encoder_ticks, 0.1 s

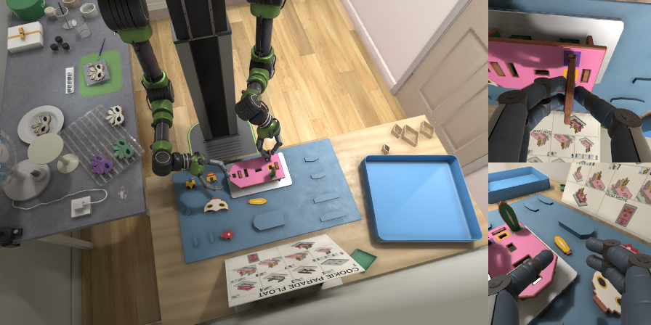R joints 4 -2 104 72 -98 23, 534 -48 151, 61 68 -39, 75 -66 4, 38, tips 0 -28 146, 12 27 146, -12 27 147. L joints -24 -7 128 -48 -108 -79, 456 160 145, 42 -3 -91, 2 100 -2, 6, tips 0 12 146, 12 -12 147, -12 -11 147. Torso joints 703. Base. Camera 904 -37 1172, -38 8 -92, 23 97 -1
2094,2028,3226,2869,930,2314,38,0,-28,146,12,27,146,-12,27,147,1772,1969,3499,1502,815,1153,6,0,12,146,12,-12,147,-12,-11,147,703,0,0,2048

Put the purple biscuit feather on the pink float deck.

2094,2028,3226,2869,930,2314,38,0,-28,145,12,27,146,-12,27,147,1773,1962,3492,1508,830,1158,0,0,7,143,12,-7,145,-12,-7,145,703,0,0,2048
